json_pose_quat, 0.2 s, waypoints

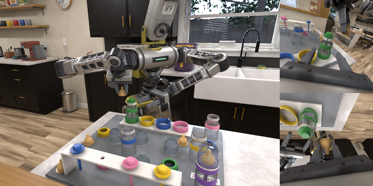R 192 -299 164, -41 29 -87, -58 -82 0, 31. L 247 -206 95, 5 -98 -17, -100 -5 0, 68. Base. Camera 968 -669 450, -81 49 -33, 52 85 -2
{"right": {"position": [0.192, -0.299, 0.164], "rotation": [0.077, -0.921, 0.292, 0.247], "gripper": 0.031}, "left": {"position": [0.247, -0.206, 0.095], "rotation": [0.444, 0.555, -0.528, 0.465], "gripper": 0.068}, "base": [0.000, 0.000, 0.000]}

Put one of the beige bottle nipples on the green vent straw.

{"right": {"position": [0.226, -0.288, 0.176], "rotation": [0.038, -0.955, 0.146, 0.256], "gripper": 0.027}, "left": {"position": [0.247, -0.205, 0.095], "rotation": [0.443, 0.555, -0.529, 0.464]}}
